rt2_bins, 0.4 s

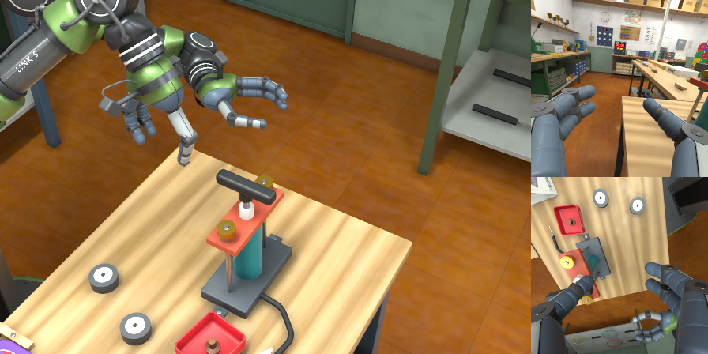R 473 -71 291, 1 1 -100, -87 49 0, 64, tips 0 -41 145, 12 40 146, -12 40 146. L 580 199 150, 94 -34 0, -34 -94 1, 60, tips 0 39 146, 12 -38 146, -12 -38 147. Base. Camera 778 -795 1003, -14 69 -71, 98 20 0

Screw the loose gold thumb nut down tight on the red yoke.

0 128 128 128 128 128 128 124 128 128 128 128 128 128 128 128 128 128 128 128 128 128 128 133 128 128 128 128 128 128 128 128 128 128 128 128
